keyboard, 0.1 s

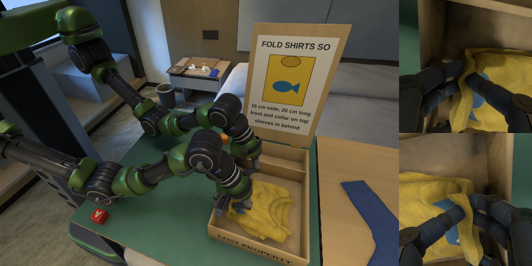R 55 541 295, 2 99 13, -89 -4 45, 2, tips 0 -8 142, 12 11 146, -12 11 146. L 96 542 399, -8 99 -10, 96 5 -29, 0, tips 0 7 142, 12 -10 145, -12 -10 145. Base. Camera 607, -5 66 75, 100 7 0

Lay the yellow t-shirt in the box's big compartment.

R> r2 s1 l1 x2 thumb 0 -11 5 index 0 9 4 middle 0 10 3 L> r2 thumb 0 11 4 index 0 -9 3 middle 0 -9 3
